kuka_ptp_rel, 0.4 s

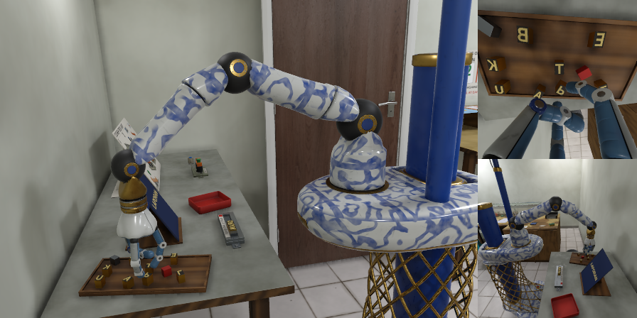R joints 8 60 19 73 -22 50 -124, 629 31 54, -1 -1 -100, -77 64 0, 36, tips 0 28 103, 21 12 147, -21 12 147. Torso joints 592. Base. Camera 536 836 523, -18 -95 -27, -98 20 -5

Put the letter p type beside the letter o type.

PTP_REL {A1 -0.16, A2 1.93, A3 -0.37, A4 -0.79, A5 -0.39, A6 -1.17, A7 0.02}
GRIP(35.7)
